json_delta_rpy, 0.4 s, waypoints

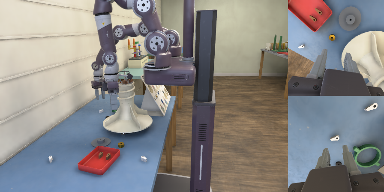R 547 -158 108, 0 0 -100, -66 -76 0, 32. L 260 247 210, 0 1 -100, 49 -87 -1, 42. Base. Camera -159 1135 548, 28 -92 -29, -96 -28 -4

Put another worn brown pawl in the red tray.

{"right": {"position": {"x": -0.2, "y": -0.1, "z": 0.3}, "rotation": {"roll": 0.0, "pitch": -0.1, "yaw": 0.0}}, "left": {"position": {"x": 5.6, "y": -96.7, "z": 76.0}, "rotation": {"roll": -0.1, "pitch": 0.4, "yaw": 25.0}}, "base": {"forward": -0.1, "left": 0.0, "turn_left": 0.0}}
